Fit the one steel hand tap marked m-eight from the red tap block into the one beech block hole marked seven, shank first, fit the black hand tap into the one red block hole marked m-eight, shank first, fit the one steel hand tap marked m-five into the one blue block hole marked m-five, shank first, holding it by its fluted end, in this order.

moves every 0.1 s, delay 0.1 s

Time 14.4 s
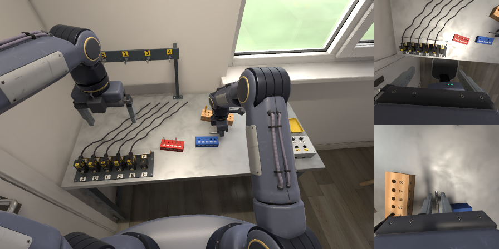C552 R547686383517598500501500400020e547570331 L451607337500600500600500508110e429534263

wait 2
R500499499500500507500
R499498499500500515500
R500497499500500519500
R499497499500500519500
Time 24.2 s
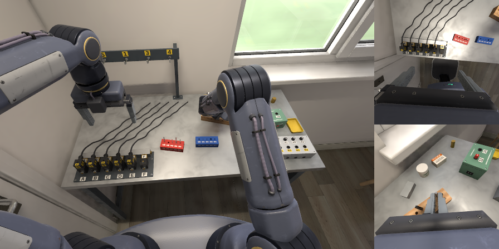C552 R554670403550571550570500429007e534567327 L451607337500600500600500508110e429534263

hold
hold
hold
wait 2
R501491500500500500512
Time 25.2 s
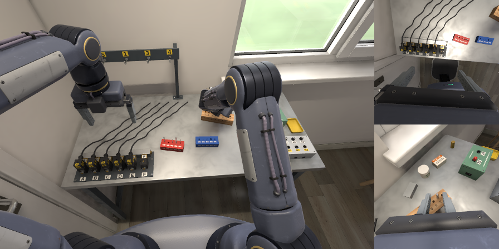C552 R553666403547575546569500428030e538564325 L451607337500600500600500508110e429534263

R493492500487503514500
R491494501487503515500
R490496502487503515500
R489499503488503515500
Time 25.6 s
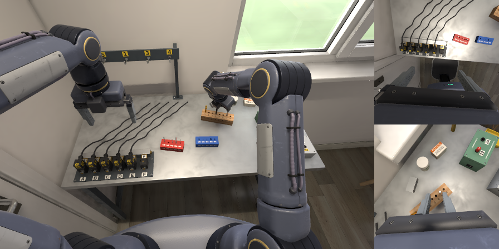C552 R550663404533590529567500425030e552564327 L451607337500600500600500508110e429534263

R488500503488503515500
R488501503488503516500
R488500503488503515500
R488501503489503514500
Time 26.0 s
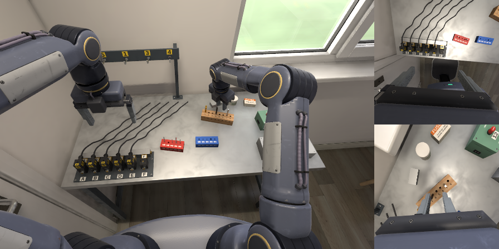C552 R545663405513598512563501423030e560570331 L451607337500600500600500508110e429534263

R489501503491502512500
R493502502494501507500
R497502501
hold
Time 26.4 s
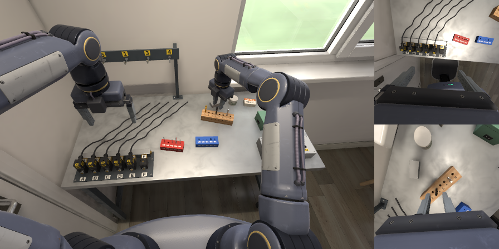C552 R541664407500600500561500421030e562579335 L451607337500600500600500508110e429534262

R500500499
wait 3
R500506498
R500512498500501500494
R500515498
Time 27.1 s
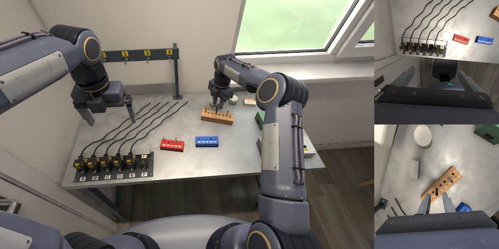C552 R541665407500600500561500421030e562580336 L451607337500600500600500508110e429534263

R500511499500500500488
R500507499
R501504499
hold
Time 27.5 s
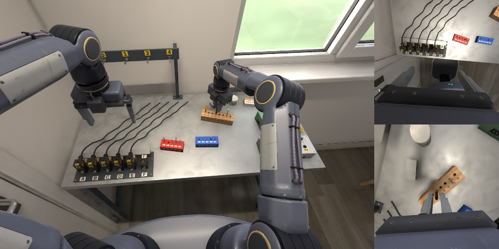C552 R541670407500600500561500421018e562582337 L451607337500600500600500508110e429534263

R500500499
R499499499501500501482
hold
R501499499500500500500
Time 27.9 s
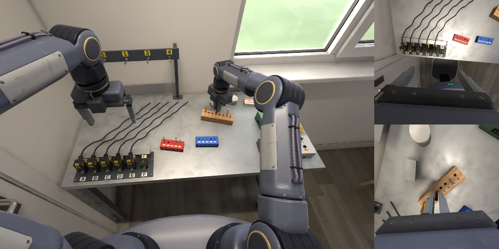C552 R541671407500600500561500421007e562582337 L451607337500600500600500508110e429534263

hold
R500499499
hold
hold
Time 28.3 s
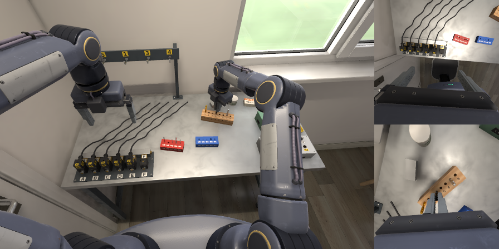C552 R541671407500600500561500421006e562582337 L451607337500600500600500508110e429534263

R500491499
R500481499
R500472499
R499467498500501500500e502489494
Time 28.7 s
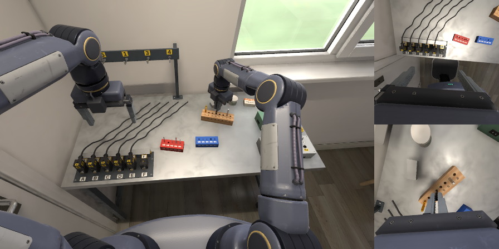C552 R541667407500600500561500421006e562581336 L451607337500600500600500508110e429534262

R490464492500506500500
R480463484500512500500
R466471475500515500500
R460483469500516500500
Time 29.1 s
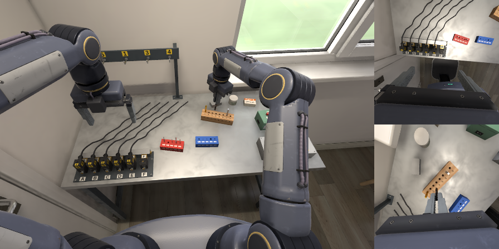C552 R537653404500600501554501416006e561572332 L451607337500600500600500508110e428534262

R456493467500516500500
R455497467500516500500
R455499467500516500500
R454499466500516500500
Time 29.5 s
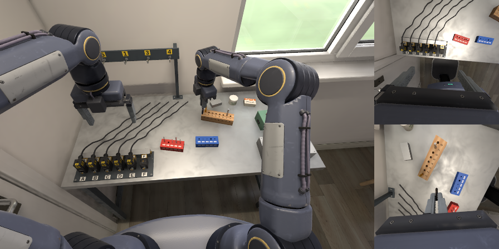C552 R520649391500600501534501406006e554563326 L451607337500600500600500508110e429534263

R455499466500516500500e479490491
R455499466500516500500e478492491
R455500466500516501500
R458501469500515501500
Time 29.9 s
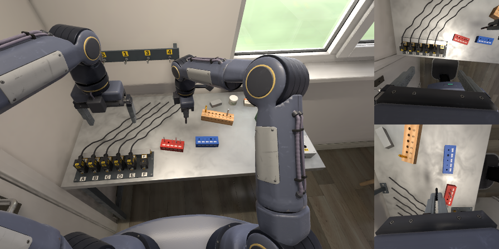C552 R501649378501600501511501401006e545558321 L451607337500600500600500508110e429534263

R464503473500513500500
R473504479500510500500
R483505486500507501500
R492505493500504501500
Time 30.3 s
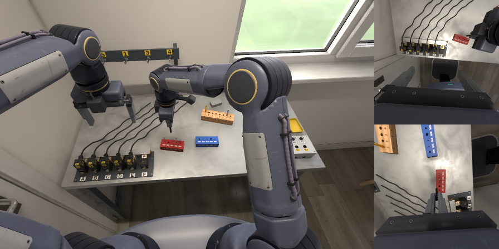C552 R486650367501600501493501400006e536556318 L451607337500600500600500508110e429534263

R498504497
R500503499
hold
R501500499
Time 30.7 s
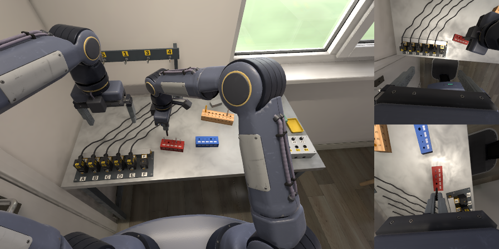C552 R484652365500600501489501401006e534556317 L451607337500600500600500508110e429534263

hold
hold
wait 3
R501507499500501500500
R501516499
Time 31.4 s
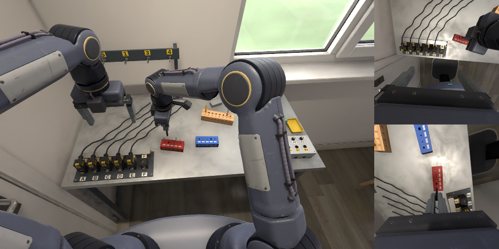C552 R484653365500600501490501401006e534556317 L451607337500600500600500508110e429534263

R501524499
R501525500
R501521499
R501515499
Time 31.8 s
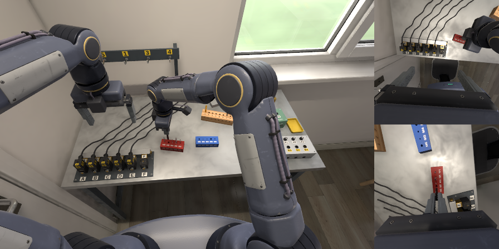C552 R484661365500600501489501401006e532560320 L451607337500600500600500508110e429534263

R501510499
R501507499
R500505499
R500503499
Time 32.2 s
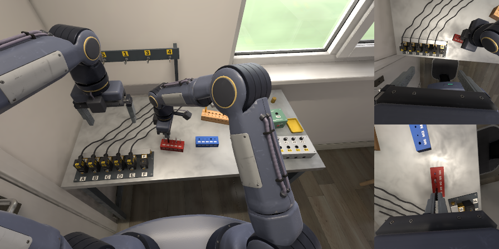C552 R484666365500600501489501401006e530562321 L451607337500600500600500508110e429534263

R501502499
hold
hold
hold
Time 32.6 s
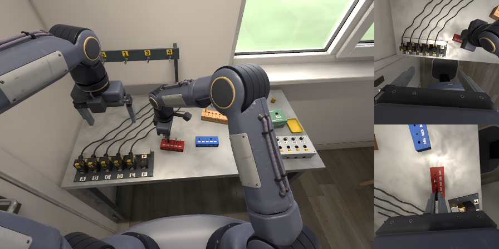C552 R484668365500600501489501401006e530562322 L451607337500600500600500508110e429534263

R500504499
R500508499
R501509499
R501505499500500500514
hold
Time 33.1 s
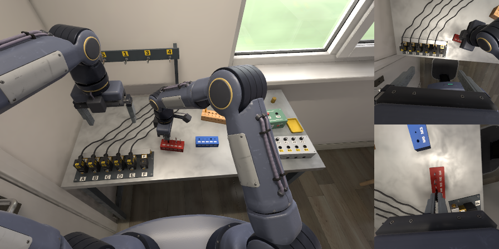C552 R484670365500600501489501401006e529564322 L451607337500600500600500508110e429534263

hold
hold
hold
R500500499
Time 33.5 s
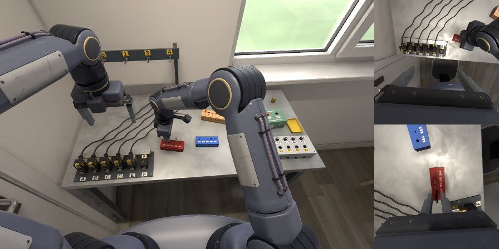C552 R484671365500600501489501401020e529564323 L451607337500600500600500508110e429534263

hold
hold
hold
R501491499500500500510
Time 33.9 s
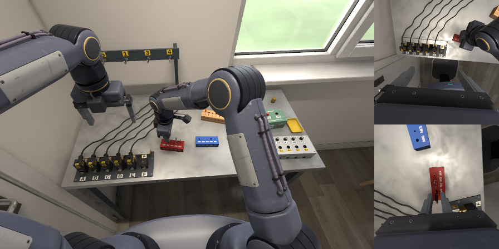C552 R484671365500600501489501401020e529564323 L451607337500600500600500508110e429534263

R500483500
R495479500
R491483500e500499499
R490490501
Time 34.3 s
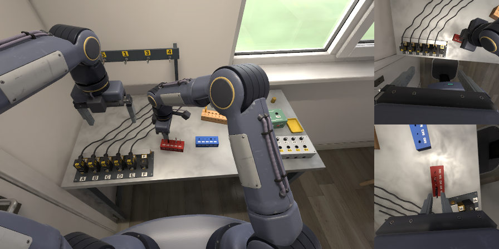C552 R482665365500600501489501401024e530562321 L451607337500600500600500508110e429534263

R493497501
R495501500
R498502499
hold
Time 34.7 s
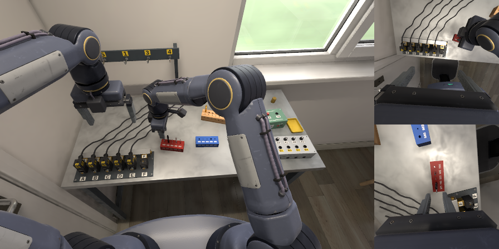C552 R479664366500600501489501401030e529563321 L451607337500600500600500508110e429534263

hold
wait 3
R501509499
R501518499500500500494
R501521499
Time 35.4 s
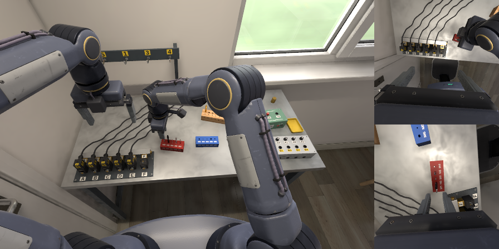C552 R479665366500600501489501401030e528563322 L451607337500600500600500508110e429534263

R501517500500500500485
R501511500
R501506499
hold
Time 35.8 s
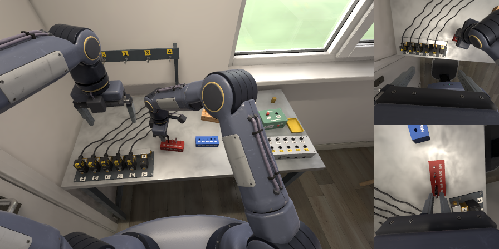C552 R479673366500600500489500401015e526567324 L451607337500600500600500508110e429534263

R501500499
hold
R501499499500500500485
hold
hold
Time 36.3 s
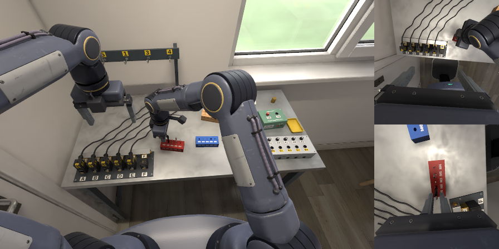C552 R479673366501600500489500401015e526567324 L451607337500600500600500508110e429534263

hold
hold
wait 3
R501491499
R501482499
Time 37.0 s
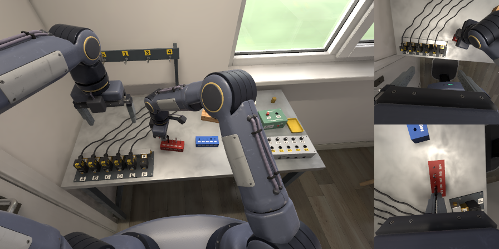C552 R479673366501600500489500401003e526567324 L451607337500600500600500508110e429534263

R500471499
R501464499
R507456500
R515453501500499500500
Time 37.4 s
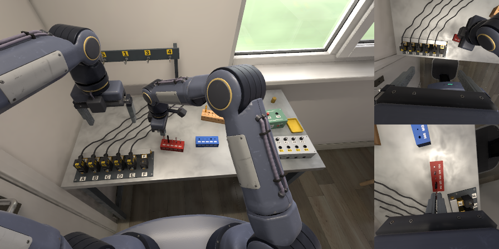C552 R480661366500600500489500401003e528562321 L451607337500600500600500508110e429534263

R530463501500498500500e529480491
R545477502500497500500
R555488503500497500500
R556494503500497500500
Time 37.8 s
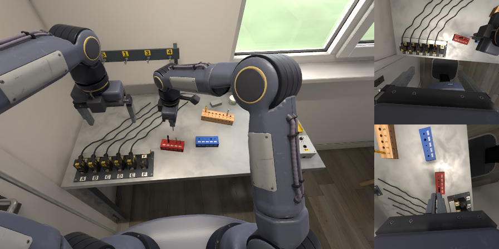C552 R493648367500600501492501400003e539554316 L451607337500600500600500508110e429534263

R554498503500497500500
R556500503500497500500
R555505503500497500500
R553510503500497499500
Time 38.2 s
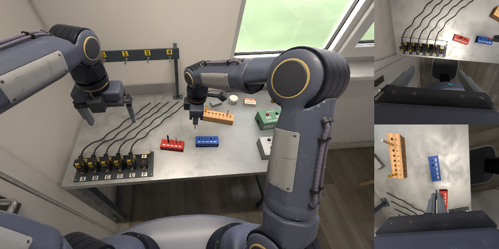C552 R515647369499600501496501400003e553549313 L451607337500600500600500508110e429534263

R549519503500497499500e525505503
R541526502500497500500
R529529501500498500500
R516526500500498500500
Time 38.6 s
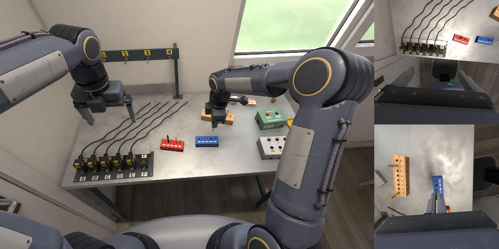C552 R534656370500600501500501400003e563550313 L451607337500600500600500508110e429534263

R506520499
R501513499
R500506499
R500504500
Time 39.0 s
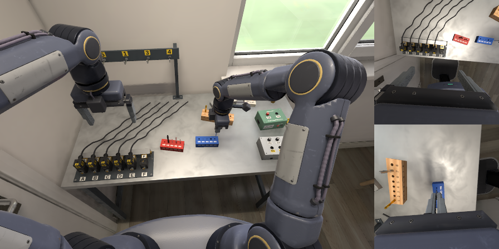C552 R537664370500600500502500400003e564553317 L451607337500600500600500508110e429534263

R500501500
hold
hold
hold
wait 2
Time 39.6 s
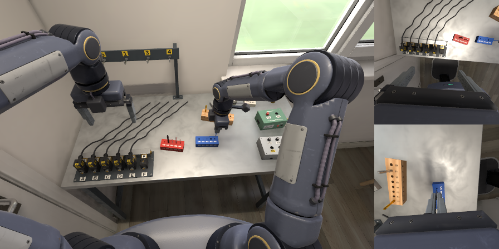C552 R537664370500600500502500400003e564554317 L451607337500600500600500508110e429534263

hold
R500505499
R499511498
R499512498
R500509499
R501506499
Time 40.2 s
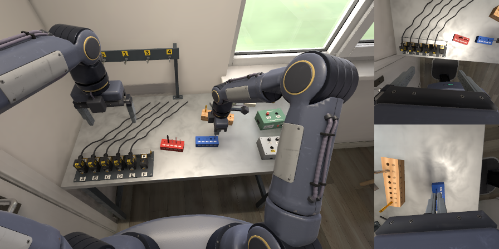C552 R536668370500600500502500400003e563555319 L451607337500600500600500508110e429534263

R501505499
hold
hold
hold
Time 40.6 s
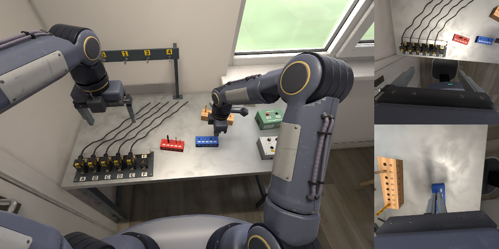C552 R537670370500600500502500400003e563556320 L451607337500600500600500508110e429534263

R500504499
R500509499
R500509499
R500505499500500500517
